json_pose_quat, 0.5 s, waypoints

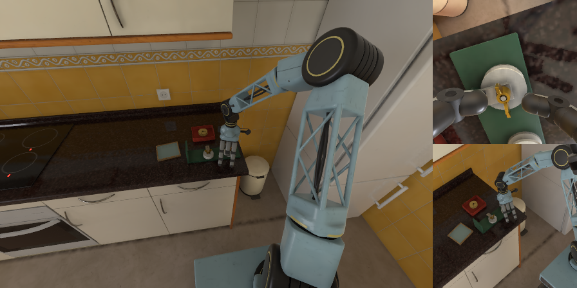R 699 2 46, 1 0 -100, -93 36 -1, 35, tips 0 -30 158, 30 114 166, 0 28 160, -30 118 163. Camera 21 190 762, 71 -12 -70, -17 -99 0
{"arm": {"position": [0.699, 0.002, 0.046], "rotation": [0.003, -0.567, 0.824, -0.004], "gripper": 0.035, "thumb": [0.000, -0.030, 0.158], "index": [0.030, 0.114, 0.166], "middle": [0.000, 0.028, 0.160], "ring": [-0.030, 0.118, 0.163]}}

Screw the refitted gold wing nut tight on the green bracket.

{"arm": {"position": [0.686, 0.002, 0.093], "rotation": [-0.026, -0.616, 0.786, -0.029], "gripper": 0.053, "thumb": [0.000, -0.041, 0.164], "index": [0.030, 0.120, 0.161], "middle": [0.000, 0.038, 0.167], "ring": [-0.030, 0.124, 0.157]}}
